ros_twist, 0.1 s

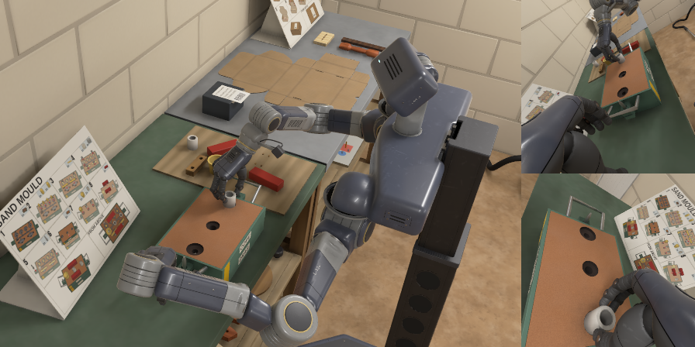R 449 57 980, 0 0 -100, 49 87 0, 28, tips 15 24 124, 24 67 125, 6 67 125, -10 42 56, -22 41 51. L 391 479 1062, 6 -17 -98, -35 92 -17, 62, tips 15 -8 125, 21 -85 126, 4 -85 126, -13 -86 122, -28 -87 109. Base. Camera -123 1276 2109, 29 -73 -61, -91 -42 7

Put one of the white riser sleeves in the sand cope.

right_twist: {linear: {x: 0.000, y: 0.000, z: -0.023}, angular: {x: 0.00, y: 0.00, z: 0.00}}
right_gripper: {position: 0.013}
right_thumb: {thumb_x: 0.000, thumb_y: 0.000, thumb_z: 0.000}
right_index: {index_x: 0.000, index_y: 0.000, index_z: 0.000}
right_middle: {middle_x: 0.000, middle_y: 0.000, middle_z: 0.000}
right_ring: {ring_x: 0.000, ring_y: 0.000, ring_z: 0.000}
right_little: {little_x: 0.000, little_y: 0.000, little_z: 0.000}
left_twist: {linear: {x: 0.000, y: 0.000, z: 0.000}, angular: {x: 0.00, y: 0.00, z: 0.00}}
left_gripper: {position: 0.062}
left_thumb: {thumb_x: 0.000, thumb_y: 0.000, thumb_z: 0.000}
left_index: {index_x: 0.000, index_y: 0.000, index_z: 0.000}
left_middle: {middle_x: 0.000, middle_y: 0.000, middle_z: 0.000}
left_ring: {ring_x: 0.000, ring_y: 0.000, ring_z: 0.000}
left_little: {little_x: 0.000, little_y: 0.000, little_z: 0.000}
cmd_vel: {linear: {x: 0.000, y: 0.000}, angular: {z: 0.00}}
